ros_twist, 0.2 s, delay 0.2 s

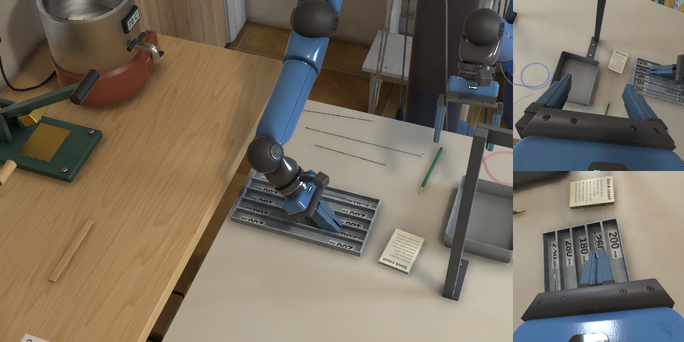R 674 -122 20, 6 64 -76, 100 -9 0, 5. L 536 110 198, 63 2 -78, 3 -100 0, 94. Camera 1756 120 1453, -62 -23 -75, -29 96 -5

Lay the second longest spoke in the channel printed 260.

right_twist: {linear: {x: -0.055, y: 0.002, z: 0.128}, angular: {x: 0.00, y: 0.00, z: 0.00}}
right_gripper: {position: 0.008}
left_twist: {linear: {x: 0.000, y: 0.000, z: 0.000}, angular: {x: 0.00, y: 0.00, z: 0.00}}
left_gripper: {position: 0.094}
